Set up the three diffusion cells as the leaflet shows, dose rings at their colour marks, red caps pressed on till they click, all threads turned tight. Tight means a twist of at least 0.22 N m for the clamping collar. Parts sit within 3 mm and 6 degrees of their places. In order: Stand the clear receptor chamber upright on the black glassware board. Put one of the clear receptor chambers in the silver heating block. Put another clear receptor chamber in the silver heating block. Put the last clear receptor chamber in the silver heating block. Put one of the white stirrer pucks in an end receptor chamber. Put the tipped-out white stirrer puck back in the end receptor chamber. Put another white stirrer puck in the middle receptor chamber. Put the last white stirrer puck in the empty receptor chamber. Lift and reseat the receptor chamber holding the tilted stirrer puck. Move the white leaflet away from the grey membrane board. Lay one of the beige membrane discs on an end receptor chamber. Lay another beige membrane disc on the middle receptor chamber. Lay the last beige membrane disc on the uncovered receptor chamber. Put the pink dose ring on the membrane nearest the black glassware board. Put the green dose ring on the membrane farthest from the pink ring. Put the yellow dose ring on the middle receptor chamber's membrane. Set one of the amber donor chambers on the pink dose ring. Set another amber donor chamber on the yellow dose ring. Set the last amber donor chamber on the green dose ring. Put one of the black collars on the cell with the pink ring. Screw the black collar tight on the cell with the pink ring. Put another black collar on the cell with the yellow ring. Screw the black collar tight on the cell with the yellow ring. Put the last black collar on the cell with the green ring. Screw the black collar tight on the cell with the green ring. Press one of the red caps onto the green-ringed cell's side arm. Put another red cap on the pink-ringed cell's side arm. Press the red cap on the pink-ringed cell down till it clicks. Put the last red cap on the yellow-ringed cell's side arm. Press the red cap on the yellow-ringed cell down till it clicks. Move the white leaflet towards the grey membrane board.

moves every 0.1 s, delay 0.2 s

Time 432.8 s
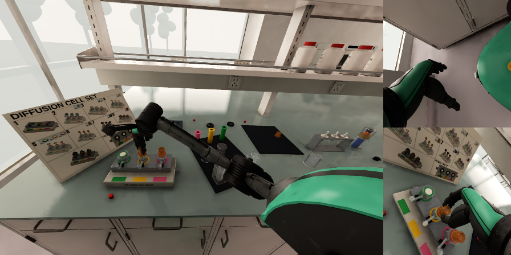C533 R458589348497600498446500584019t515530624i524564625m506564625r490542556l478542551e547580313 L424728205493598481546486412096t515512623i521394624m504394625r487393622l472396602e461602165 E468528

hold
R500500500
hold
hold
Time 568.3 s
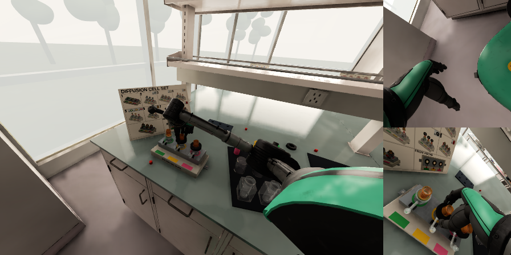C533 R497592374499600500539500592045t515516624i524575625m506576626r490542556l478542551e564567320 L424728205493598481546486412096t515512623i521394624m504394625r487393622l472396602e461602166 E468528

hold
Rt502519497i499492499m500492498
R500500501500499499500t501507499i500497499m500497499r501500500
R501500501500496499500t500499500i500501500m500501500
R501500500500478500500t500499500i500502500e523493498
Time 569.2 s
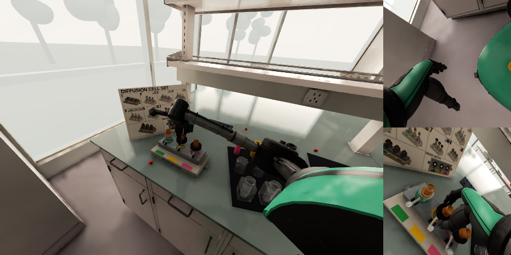C533 R497592374501600500510500599049t515513624i524577626m507578625r491543556l478542551e572565319 L424728205493598481546486412096t515512623i521394624m504394625r487393622l472396602e461602165 E468528

R500499499499442501500t500499500r500499502l500499501
R499499500500443502500t500501500r499499502
R500499500500444502500r499498506l500498505
R500499500500443501500r500499504l500499503
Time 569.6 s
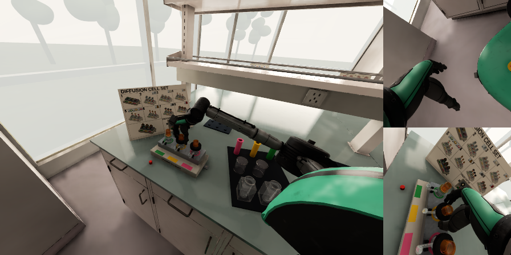C533 R497592373502600499433502575056t515511624i524581626m507581625r491542556l478542551e584560315 L424728205493598481546486412096t515512623i521394624m504394625r487393622l472396602e461602166 E468528

R500499500500442501500l501499505
R499499500500441501500r500500502l501499504
R499499499499441501500l501499504
R499500499499441500500r500500502l500500502
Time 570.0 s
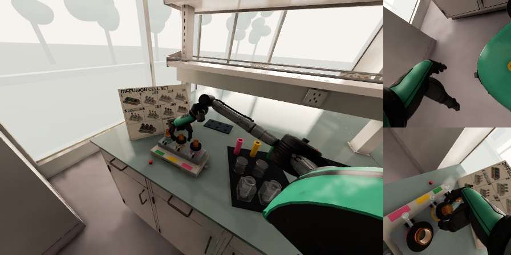C533 R497592373502600501400502503055t515512624i524581626m507582625r490541561l478540556e578561318 L424728205493598481546486412096t515512623i521394624m504394625r487393622l472396602e461602165 E468528

R500499499500443499500r500500502
R500498499500461499500r500500502
R500498499500483499500r500500502
R501500499500496499500
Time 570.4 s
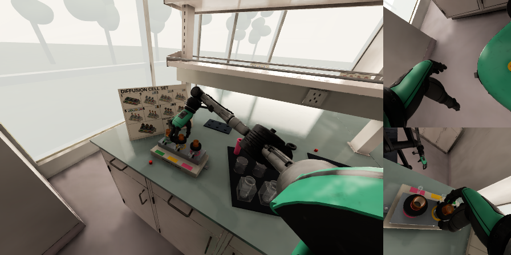C533 R497593373500600500430500429055t515512624i524581626m507582625r490541564l479539559e556556325 L424728205493598481546486412096t515512623i521394624m504394625r487393622l472396602e461602165 E468528

hold
Rt500502500i500498500m500498500
R500499500500501500500t500505500i500495500m500495500
R501499501499503500500m500495500
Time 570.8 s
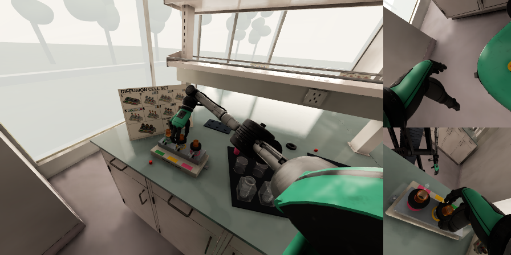C533 R497592373500600500442500419055t515512624i524581626m507582625r490541566l478539560e550554326 L424728205493598481546486412096t515512623i521394624m504394625r487393622l472396602e461602165 E468528

R501500501499520500500t500505500i500495500m500495500e523507497
R500501500500542500500t500503500i499498500m500498500
R501501500500555500500t501514498i499493499m500494498r500500498l501500498
R501500500500558500500t503524495i498489498m499489497r500500497
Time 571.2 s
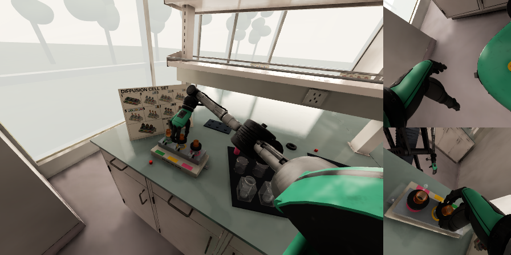C533 R497592373501600500428500431048t514515625i524577626m507578626r490541566l478539560e560557324 L424728205493598481546486412096t515512623i521394624m504394625r487393622l472396602e461602165 E468528

R500500500500559500500t503527493i499486497m499487496l501500497
R499500500500559501500t503528493i498484497m499485496r500500497
R500500500500558501500r500500497l500500497
R500500500501556501500t503527494r500500497
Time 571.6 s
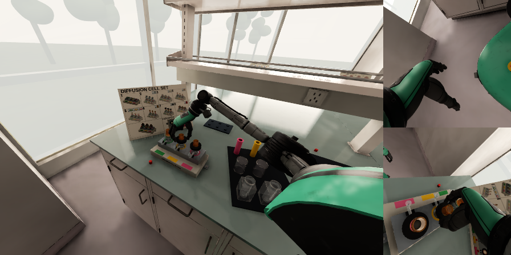C533 R497592373502600500400502495045t515517624i524577625m506577625r490541563l479539557e576560319 L424728205493598481546486412096t515512623i521394624m504394625r487393622l472396602e461602165 E468528

R499500500501556500500t502526494i499485497m500487496r500500497l500501498
R499500501500557500500t502524495i499486498m500488497r500501497l500501498
R499500501500558500500t502522495i499488498m500489497l500501498
R500500502500559500500t502521496m500490498r499501498l500501498
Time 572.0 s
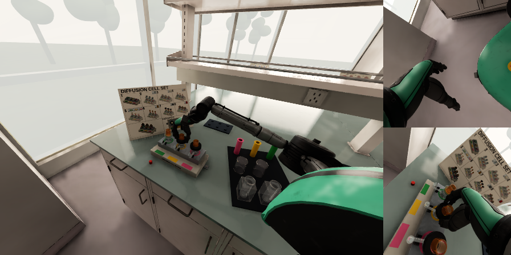C533 R497592373501600500428501569044t515517624i524576625m506576625r490540560l479539554e586559315 L424728205493598481546486412096t515512623i521394624m504394625r487393622l472396602e461602165 E468528

R500500502500559499500t502520496i499489498m500491498
R500500502500558499500r500501499l500501499
R500500501501542498500i499490498
R500500500501520498500r500501499
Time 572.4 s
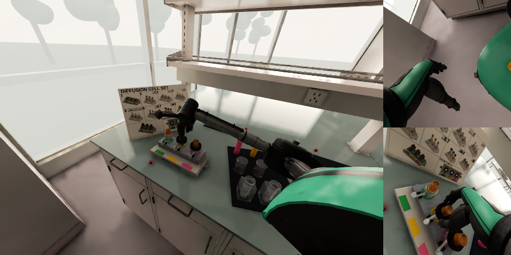C533 R497592374499600499502501600045t514516624i524576625m506576625r490541557l478541552e574565318 L424728205493598481546486412096t515512623i521394624m504394625r487393622l472396602e461602165 E468528

Rt503522496i498490498
hold
hold
Rt503523495m500491497
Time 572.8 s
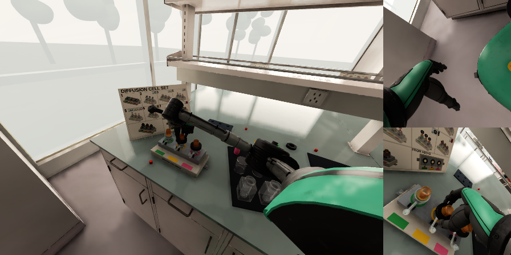C533 R497592373500600500539500592045t514516624i524575625m506575625r490542556l478542551e564567320 L424728205493598481546486412096t515512623i521394624m504394625r487393622l472396602e461602165 E468528

Rt503521496
Rt501510499i500496499m500496499
R501500501499498500500t500499500i500501500m500501500
R501500501499482500500
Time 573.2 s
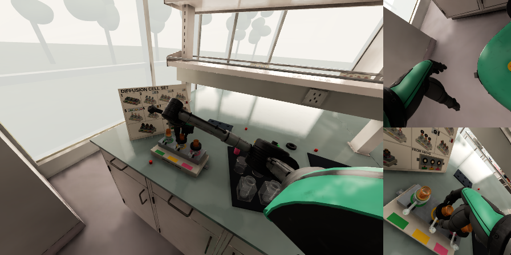C533 R497592373500600500539500592045t514515624i524575625m506575625r490542556l478542551e564567320 L424728205493598481546486412096t515512623i521394624m504394625r487393622l472396602e461602165 E468528

R500500501500460500500t500499500i500502500m500502500e537490494
R500500499500446500500t500499500i500503500m500503500
R501500498499442500500t500497500i500504500m500504500
R500500498499441501500r500500501
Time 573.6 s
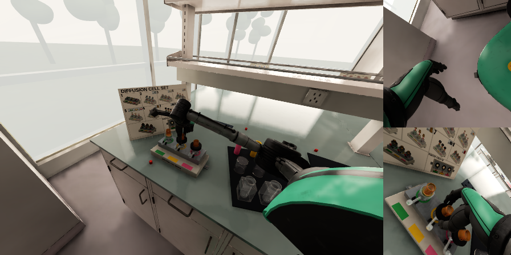C533 R497592374501600500504500600050t515513624i524577625m506577625r490542556l478542551e571566319 L424728205493598481546486412096t515512623i521394624m504394625r487393622l472396602e461602165 E468528

R499499499500441501500t500499500i500502500m500502500r500499502l500499501
R500499499500442502500t500501500r500497503l500499504
R500499500499443502500t500502500r500499506l500499503
R500499501499444502500r500499504l501499505
